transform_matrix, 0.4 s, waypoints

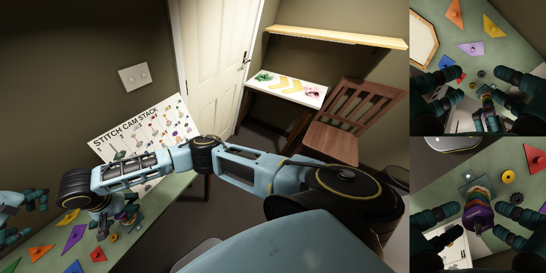R 372 136 89, 0 0 -100, 14 99 0, 40, tips 19 -28 112, 19 28 112, -19 28 112, -19 -28 112. L 440 321 174, 0 0 -100, 85 -53 0, 36, tips 19 26 111, 19 -26 110, -19 -26 110, -19 26 111. Base. Camera 122 -39 612, 58 -35 -74, -52 -85 0
right matrix: -0.991 0.136 0.001 0.372 0.136 0.991 0.002 0.136 -0.001 0.002 -1.000 0.089; gripper: 0.040; thumb: 0.019 -0.028 0.112; index: 0.019 0.028 0.112; middle: -0.019 0.028 0.112; ring: -0.019 -0.028 0.112
left matrix: 0.533 0.846 0.003 0.440 0.846 -0.533 -0.003 0.321 -0.001 0.004 -1.000 0.174; gripper: 0.036; thumb: 0.019 0.026 0.111; index: 0.019 -0.026 0.110; middle: -0.019 -0.026 0.110; ring: -0.019 0.026 0.111
base: 0.000 0.000 0.000

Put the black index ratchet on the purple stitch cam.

right matrix: -0.991 0.136 0.004 0.383 0.136 0.991 0.005 0.097 -0.003 0.005 -1.000 0.137; index: 0.019 0.027 0.111
left matrix: 0.533 0.846 0.003 0.418 0.846 -0.533 -0.002 0.270 -0.001 0.004 -1.000 0.122; gripper: 0.035; thumb: 0.019 0.026 0.110; index: 0.019 -0.025 0.110; middle: -0.019 -0.025 0.110
